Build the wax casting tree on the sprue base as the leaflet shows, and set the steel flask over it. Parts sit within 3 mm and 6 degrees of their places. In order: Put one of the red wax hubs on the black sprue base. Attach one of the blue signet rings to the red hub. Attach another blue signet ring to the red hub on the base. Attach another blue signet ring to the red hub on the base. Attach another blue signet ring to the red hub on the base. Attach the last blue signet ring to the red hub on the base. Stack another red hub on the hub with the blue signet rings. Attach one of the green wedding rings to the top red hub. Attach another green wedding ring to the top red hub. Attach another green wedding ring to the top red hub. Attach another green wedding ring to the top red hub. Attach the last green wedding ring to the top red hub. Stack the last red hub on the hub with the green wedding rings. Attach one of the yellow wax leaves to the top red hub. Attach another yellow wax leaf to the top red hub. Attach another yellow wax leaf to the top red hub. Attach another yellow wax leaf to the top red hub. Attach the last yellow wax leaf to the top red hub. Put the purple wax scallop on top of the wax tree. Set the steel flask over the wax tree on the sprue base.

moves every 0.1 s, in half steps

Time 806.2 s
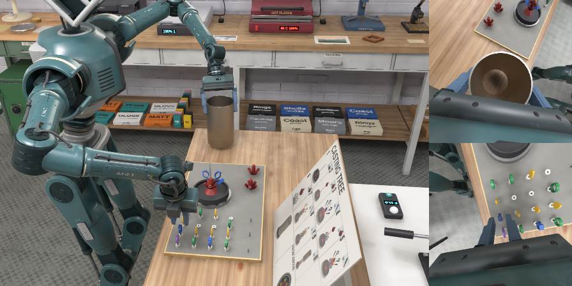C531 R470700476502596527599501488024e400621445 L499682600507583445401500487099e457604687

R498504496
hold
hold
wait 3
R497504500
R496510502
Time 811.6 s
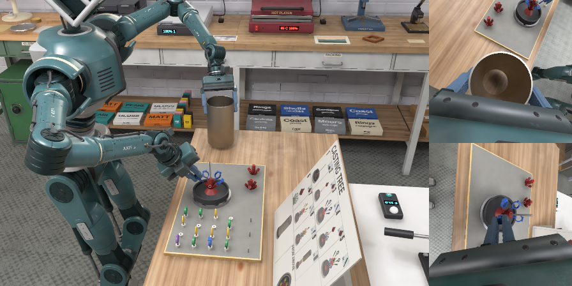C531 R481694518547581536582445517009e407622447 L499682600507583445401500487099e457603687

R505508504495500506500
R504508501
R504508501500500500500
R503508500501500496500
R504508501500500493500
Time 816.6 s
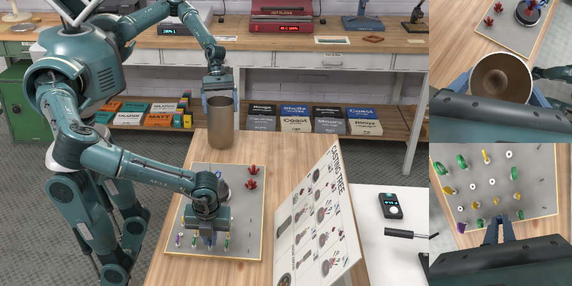C531 R490707463502598520599501488010e420622451 L499682600507583445401500487099e457604687

hold
hold
R497500500500500500497
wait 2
R500492500
R500482500500502500500
R499468504503510502500
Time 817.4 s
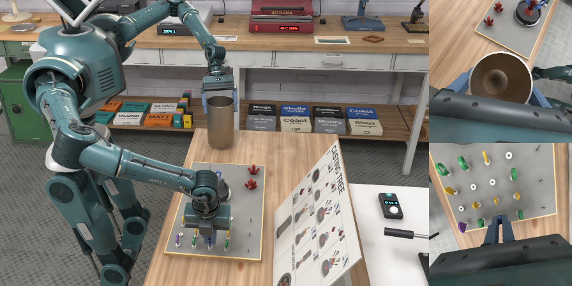C531 R490705463502598520599501488009e420622451 L499682600507583445401500487099e457604687

R500462507506518505500
R500460513510524507500
R498464519511530508500
R497474528513534510500
R498482536513534510500e497488500
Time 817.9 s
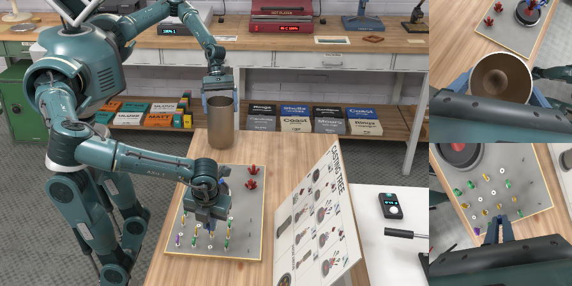C531 R490696466501596527594508468009e418619450 L499682600507583445401500487099e457604687

R497488540513534510500
R497488543511532508500
R496488542513532510500
R497488540513534510500
R497490540513534510500
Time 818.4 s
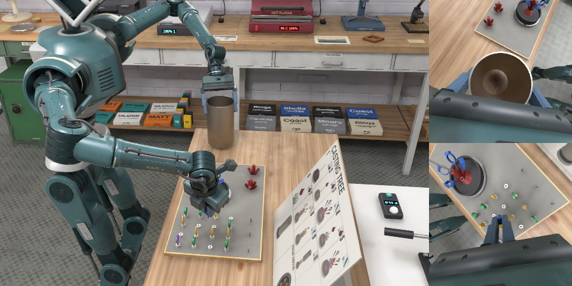C531 R490693477503593537579520442009e417618450 L499682600507583445401500487099e457604687

R498488542511534508500
R497488540511534508500
R497488540514532508500
R497488540514532508500
R498490542513534510500e496490499
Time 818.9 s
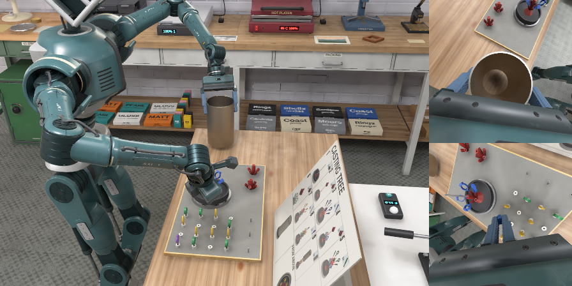C531 R489690490509589546553535423009e414618449 L499682600507583445401500487099e457604687

R498488542513534510500e496488499
R498488542511532508500e494496498
R497488540512534507500e488498496
R497490540514534508500e488496496
R498494539513534510500e494500498
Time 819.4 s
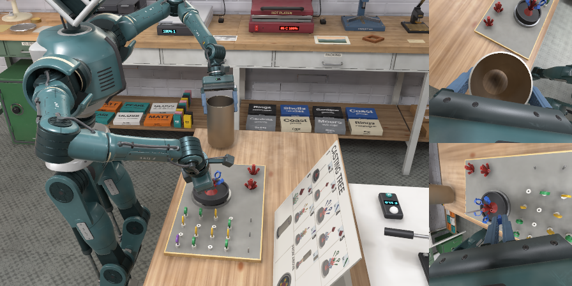C531 R489687501517584551523547415009e412616448 L499682600507583444401500487099e457603687

R499500537513532510500e500504500
R499514534513532510500e498504499
R498526529511532508500e506504502
R499526522510526507500
R499518514508520503500
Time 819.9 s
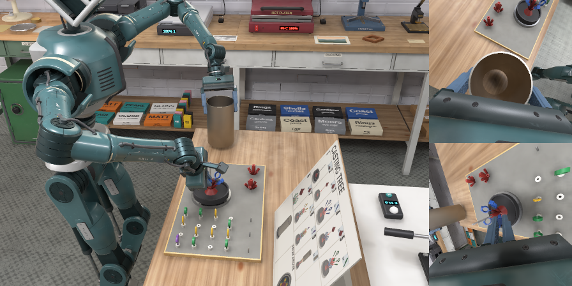C531 R489691509525581553495556417009e413617449 L499682600507583444401500487099e457603687

R498510509504510501500
hold
R500500500500500500500
hold
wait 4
R499502502499500502500
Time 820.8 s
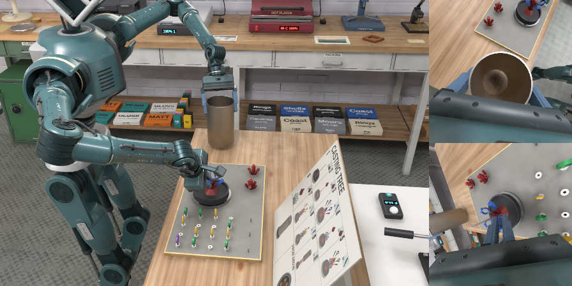C531 R489693510527580553490557419009e413618449 L499682600507583445401500487099e457603687

R498506503
R499508504496500502500
R499510504
R501508506
R501508506
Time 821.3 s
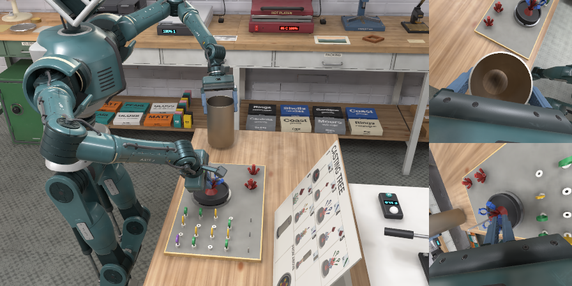C531 R489695511526582552490555417009e415618449 L499682600507583444401500487099e457603687

R499508504503500500500
R499508504506500499500
R499506502507500498500
R500502500506500499500
R500500500
